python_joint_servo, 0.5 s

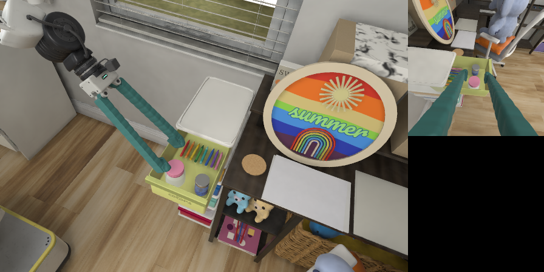R joints -50 16 109 -55 39 -90, 776 528 122, 67 0 -74, -1 -100 0, 73. Torso joints 145. Camera 1003 143 774, -19 59 -78, 92 38 7
arm.servo_j([-0.875, 0.280, 1.903, -0.959, 0.681, -1.571])
arm.gripper.move(0.073)
torso.move(0.145)

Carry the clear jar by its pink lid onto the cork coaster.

arm.servo_j([-0.867, 0.336, 1.934, -1.054, 0.635, -1.463])
